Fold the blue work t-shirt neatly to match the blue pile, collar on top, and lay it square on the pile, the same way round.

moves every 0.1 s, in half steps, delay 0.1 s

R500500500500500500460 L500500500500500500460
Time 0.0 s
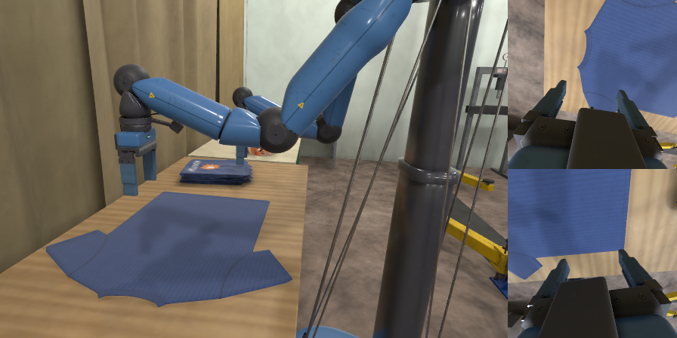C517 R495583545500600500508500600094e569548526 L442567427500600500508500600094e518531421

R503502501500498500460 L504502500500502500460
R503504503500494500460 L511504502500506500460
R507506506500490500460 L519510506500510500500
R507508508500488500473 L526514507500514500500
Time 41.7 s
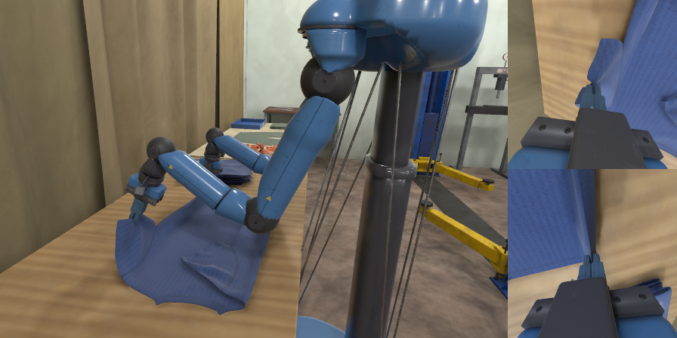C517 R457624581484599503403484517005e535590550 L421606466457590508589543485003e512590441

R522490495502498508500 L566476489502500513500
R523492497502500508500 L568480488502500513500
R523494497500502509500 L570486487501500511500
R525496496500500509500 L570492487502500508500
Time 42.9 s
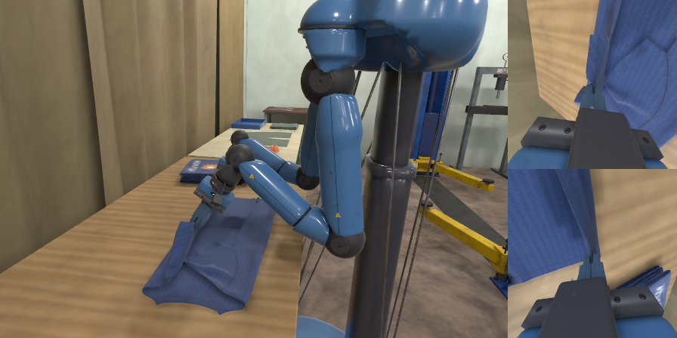C517 R472623579466594506407466516005e557596541 L467605458446583509582555486003e561595424

R519512497500500509500 L555538490500500496500
R519514497500500509500 L552542492
R519516497502500508500 L546546493498500496500
R516516496502500508500 L541548493
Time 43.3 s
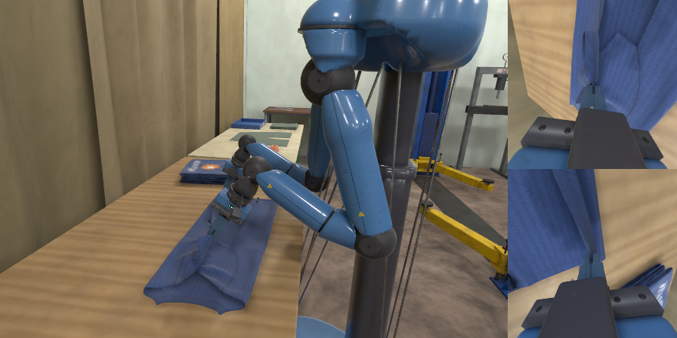C517 R477627578460592506410460516005e565596537 L479614456448585509584553486003e575590415

R513516498502500508500 L535548494501502497500
R511516499502500508500 L527546495501500497500
R510516497501500506500 L519542497500500496500
R508514498501500506500 L514538497
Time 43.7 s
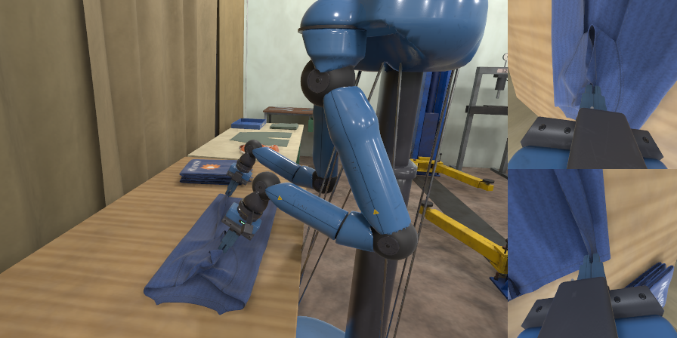C517 R479630577455589507412455515005e571596533 L486625455450586509585551486003e582585408

R504512500 L511532499
R502510499502500504500 L508526498499500498500
R502506499502500504500 L504520498
R502504499 L502516499
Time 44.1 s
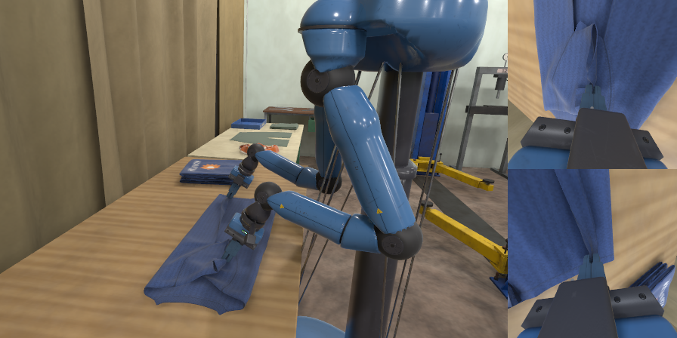C517 R480633577452588508414452515005e575596531 L488631455452587509586549485003e584584406

hold
R500502500
hold
hold
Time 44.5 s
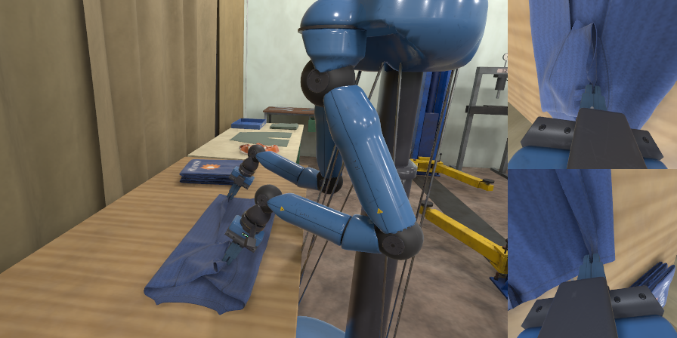C517 R480633577452587508414451515005e575595530 L488633455452587509586549485003e584584406

R502500499498500492510 L503500501497500490510
R504498500496500484511 L504500500496500479513
R504498500495500478500 L504500500496500475500
R504500500495502473516 L504500500495500473508
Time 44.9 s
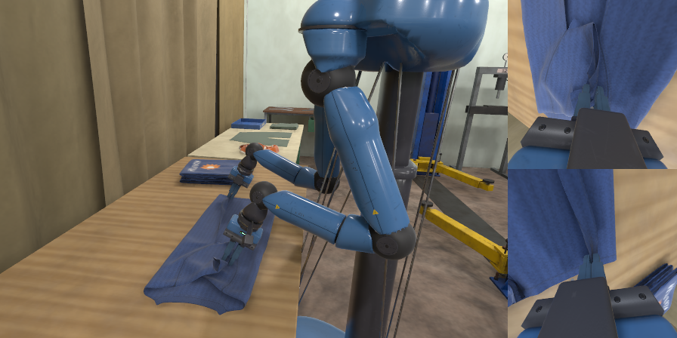C517 R481633577459591507410459515005e573596532 L489633454460592507590540484016e582586409

R504500500495502473500 L506498499495500471500
R506498499496500475507 L506498499495500471506
R506498499495500476500 L506498499495500473500
R505498497495500478500 L505498497495500476500
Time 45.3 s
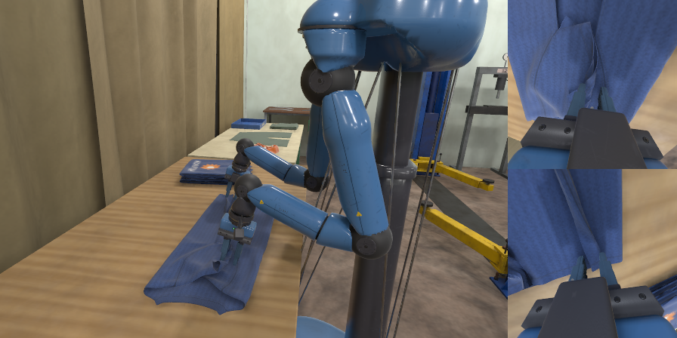C517 R482633577478597504404477517026e564596537 L490633454480598504597520483026e573591417

R504500498496500484500 L504498498495500482500
R504500500499500489500 L504500500498500487500
R511500499499500494500 L513500498499500494500
R518500495 L523500493
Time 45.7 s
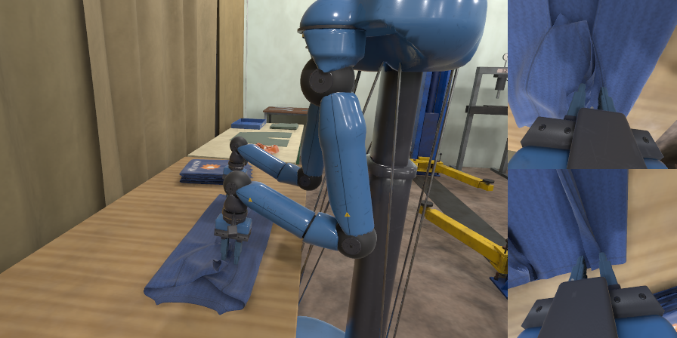C517 R483633577489599502402489518026e558596540 L491633454493600501598508483026e567593421

R522498495 L528498493
R523498497 L528498493
R521500496 L528500493
R521502496 L526500494
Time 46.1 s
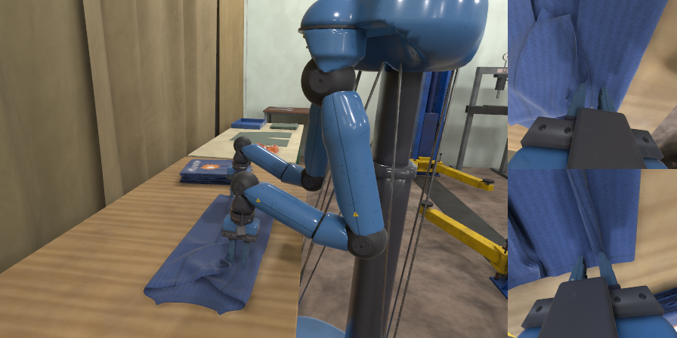C517 R488633576489599502402489518026e561596539 L497632452493600501598508483026e571592419

R521500496 L528500493
R522498495 L528500493
R522500495 L528500493
R521500496 L528500493
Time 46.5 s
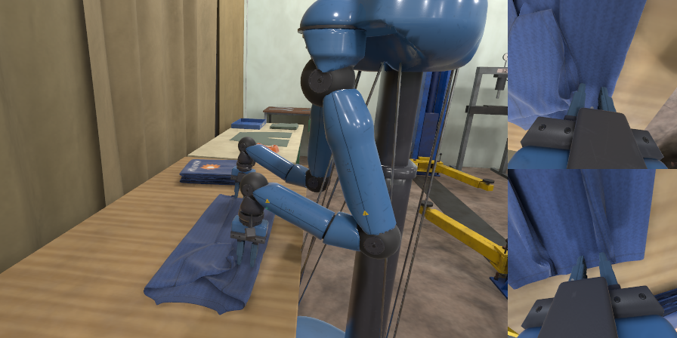C517 R493633575489599502402489518026e566596537 L503632451493600501598507483026e577589415

R521500498 L526500494
R521498498 L526498494
R521492496 L523492493
R518484495 L518484495
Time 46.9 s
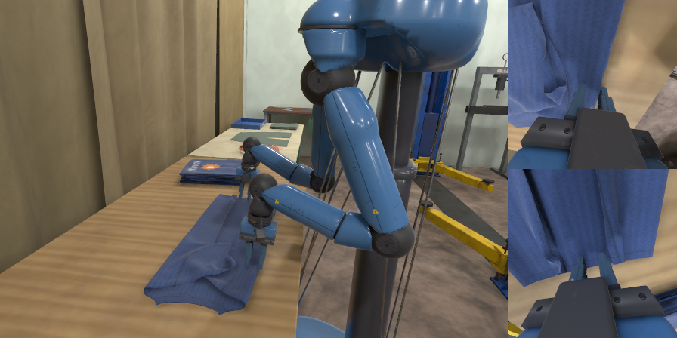C517 R498633574489599502402489518026e569596534 L509632449493600501598507483026e582586411

R514476497 L514478497
R511474499 L511474499
R506476499 L506476499
R502480499 L503480501
